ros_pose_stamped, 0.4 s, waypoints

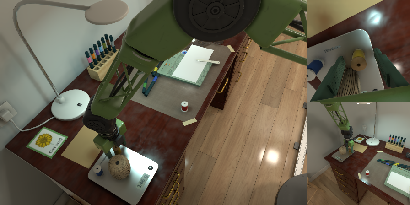R 965 191 36, 0 0 -100, -26 -97 0, 64. Base. Camera 636 506 817, 27 -57 -77, -94 -34 -8
pose: {position: {x: 0.9652, y: 0.1908, z: 0.0363}, orientation: {x: 0.991, y: -0.131, z: -0.002, w: 0.001}}
gripper: {position: 0.0640}
base: {forward: 0.0000, left: 0.0000, turn_left: 0.000}

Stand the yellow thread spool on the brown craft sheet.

pose: {position: {x: 0.9651, y: 0.1908, z: 0.0293}, orientation: {x: 0.991, y: -0.131, z: 0.002, w: -0.001}}
gripper: {position: 0.0240}
